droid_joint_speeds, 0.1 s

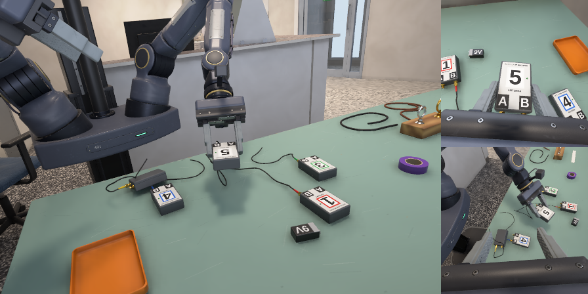R joints 2 30 5 72 25 87 79, 502 -110 345, -15 72 -67, 98 21 0, 74. L joints 19 43 26 108 41 -7 91, 582 104 120, 61 -41 -68, -56 -83 0, 54. Torso joints 502. Camera 1022 -207 362, -76 52 -40, 59 80 -9

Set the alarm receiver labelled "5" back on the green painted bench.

[0.00, 0.00, 0.00, 0.00, 0.00, 0.00, 0.00, 0.32, 0.39, 0.62, 0.34, -0.12, -0.41, -0.53, 0.06, 0.59, 0.001]
